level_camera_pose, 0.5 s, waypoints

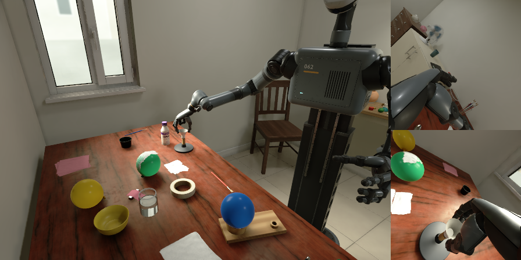R -76 523 1201, 2 100 -1, -100 2 7, 47, tips 16 14 123, 26 78 125, 6 78 124, -13 42 59. L 389 321 468, -100 0 3, 3 -4 100, 96, tips 17 13 122, 29 -106 124, 6 -107 125, -18 -107 121. Base. Camera 648, 0 40 92, 100 1 0
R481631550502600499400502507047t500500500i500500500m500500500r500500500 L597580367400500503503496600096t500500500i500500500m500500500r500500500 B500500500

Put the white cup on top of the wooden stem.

R481631550502600499400502507051t500497500i500502500m500503500
